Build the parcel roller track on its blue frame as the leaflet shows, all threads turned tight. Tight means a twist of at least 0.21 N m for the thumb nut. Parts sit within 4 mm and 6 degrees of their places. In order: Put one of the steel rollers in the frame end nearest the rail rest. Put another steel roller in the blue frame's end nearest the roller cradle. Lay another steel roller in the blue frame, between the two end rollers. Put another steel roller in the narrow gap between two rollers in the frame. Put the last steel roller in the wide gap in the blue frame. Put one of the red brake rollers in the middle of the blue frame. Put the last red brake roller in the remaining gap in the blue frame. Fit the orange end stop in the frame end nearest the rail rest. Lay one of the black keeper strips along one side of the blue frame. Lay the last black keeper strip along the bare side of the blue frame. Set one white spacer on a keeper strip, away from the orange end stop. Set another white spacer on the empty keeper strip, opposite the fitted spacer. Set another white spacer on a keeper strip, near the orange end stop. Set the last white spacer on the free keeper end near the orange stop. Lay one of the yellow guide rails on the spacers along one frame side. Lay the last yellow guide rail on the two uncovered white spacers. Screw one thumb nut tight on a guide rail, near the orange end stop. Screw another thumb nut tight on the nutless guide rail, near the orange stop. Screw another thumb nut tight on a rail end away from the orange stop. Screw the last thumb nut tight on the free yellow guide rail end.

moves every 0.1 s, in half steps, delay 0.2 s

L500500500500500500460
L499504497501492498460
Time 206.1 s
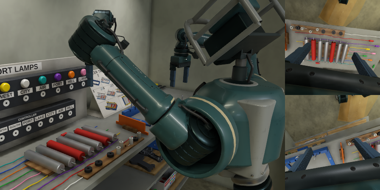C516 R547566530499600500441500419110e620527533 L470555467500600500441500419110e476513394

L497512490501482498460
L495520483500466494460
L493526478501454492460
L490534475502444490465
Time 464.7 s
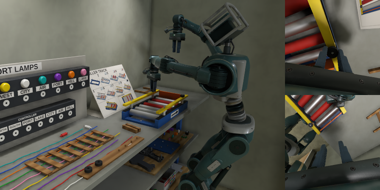C516 R560545684500600500443499582032e620518720 L524614678500600500461500592027e539557604

L501500498500606500500
L501500498500606500500
L501500498500606500500
L501500498500606500500
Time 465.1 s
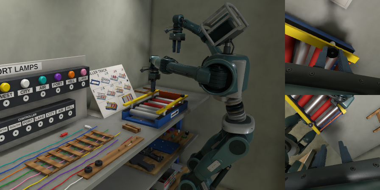C516 R560545684500600500443499582032e620518720 L524614678500600500538500593027e539557604

L501500498500606500500
L501500498500608500500
L501500498500606500500
L499500497500606500500
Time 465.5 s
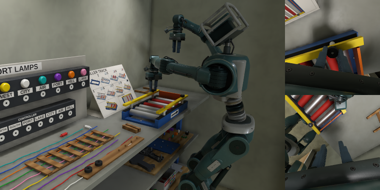C516 R560545684500600500443499582032e620518720 L524614678500600500592500539027e539558604

L499500497500606500500
L499500497500606500500
L499500497500606500500
L499500497500606500500
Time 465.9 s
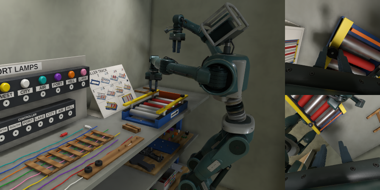C516 R560545684500600500443499582032e620518720 L524614678500600500592500462027e539558604

L499500497500606500500
L499500497500606500500
L499500497500606500500
L499500497500606500500
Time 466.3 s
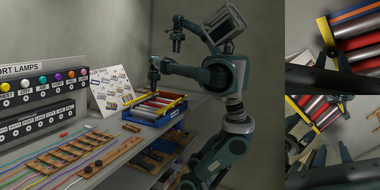C516 R560545684500600500443499582032e620518720 L525614678500600500538500408027e539558604

L499500497500606500500
L498500499500606500500
L498500499500606500500
L498500499500606500500
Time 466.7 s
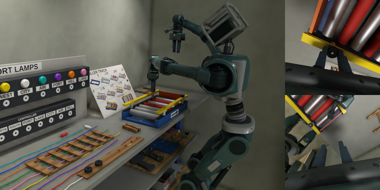C516 R560545684500600500443499582032e620518720 L525614678500600500462500407027e539559604

L498500499500598500500
L498500499500564500500
hold
hold
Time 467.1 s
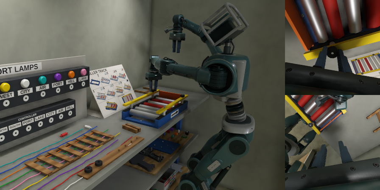C516 R560545684499600500443499582032e620518720 L524614678500600500410500456027e539559604

hold
L498500499500498500510
L498500499500488500509
L502500501500454500500
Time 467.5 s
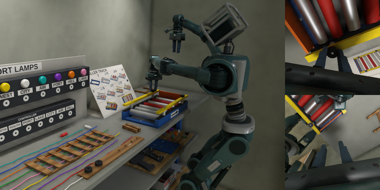C516 R560545684499600500443499582032e620518720 L524614678500600500408500460029e539559604

L502500501500416500500
L502500501500400500500
L500500500500396500500
L500500500500394500500
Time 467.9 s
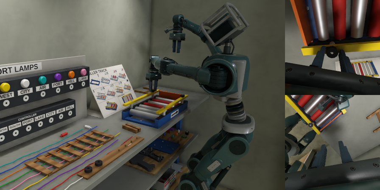C516 R560545684500600500443499582032e620518720 L524614678500600500433500426036e539559604

L500500500502394501500
L500500500502394501500
L500500500500394500500
L502500501500396500500
